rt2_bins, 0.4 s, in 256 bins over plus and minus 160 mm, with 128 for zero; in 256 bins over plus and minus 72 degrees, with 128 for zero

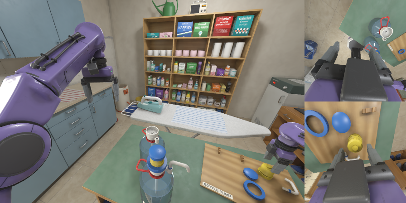R 434 -666 96, 0 0 -100, 87 -50 0, 70. L 574 132 449, 0 0 -100, 0 -100 0, 94. Base. Camera 141 -11 639, 89 -11 -44, -12 -99 0

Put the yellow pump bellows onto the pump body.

0 128 128 104 128 128 128 64 128 128 128 128 128 128 0 128 128 128
